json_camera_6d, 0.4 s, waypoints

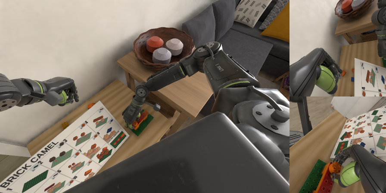R -60 150 657, 3 55 84, -66 64 -39, 24, tips 15 26 123, 24 66 125, 6 65 125, -10 43 56, -22 41 51. L -268 12 445, 1 53 85, -17 83 -53, 0, tips 21 -44 81, 17 -47 124, 6 -44 75, -10 -40 66, -22 -38 60. Base. Head -26 58. Camera 1424, 0 -53 -85
{"right": {"position": [-0.060, 0.150, 0.657], "rotation": [0.749, 0.540, -0.383, -0.661, 0.641, -0.390], "gripper": 0.024, "thumb": [0.015, 0.026, 0.123], "index": [0.024, 0.066, 0.125], "middle": [0.006, 0.065, 0.125], "ring": [-0.010, 0.043, 0.056], "little": [-0.022, 0.041, 0.051]}, "left": {"position": [-0.268, 0.012, 0.445], "rotation": [0.986, 0.138, -0.093, -0.167, 0.834, -0.526], "gripper": 0.000, "thumb": [0.021, -0.044, 0.081], "index": [0.017, -0.047, 0.124], "middle": [0.006, -0.044, 0.075], "ring": [-0.010, -0.040, 0.066], "little": [-0.022, -0.038, 0.060]}, "base": [0.000, 0.000, 0.000], "head": [-0.452, 1.009]}

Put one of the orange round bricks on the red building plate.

{"right": {"position": [-0.059, 0.149, 0.654], "rotation": [0.748, 0.538, -0.389, -0.663, 0.629, -0.406], "gripper": 0.043, "thumb": [0.015, 0.014, 0.123], "index": [0.025, 0.079, 0.125], "middle": [0.006, 0.078, 0.125], "ring": [-0.010, 0.042, 0.058], "little": [-0.022, 0.040, 0.052]}, "left": {"position": [-0.269, 0.010, 0.446], "rotation": [0.986, 0.137, -0.094, -0.166, 0.833, -0.527], "gripper": 0.000, "thumb": [0.021, -0.044, 0.080], "index": [0.017, -0.048, 0.125], "middle": [0.006, -0.044, 0.074], "ring": [-0.010, -0.040, 0.066], "little": [-0.022, -0.038, 0.060]}, "base": [0.000, 0.000, 0.000], "head": [-0.452, 1.009]}
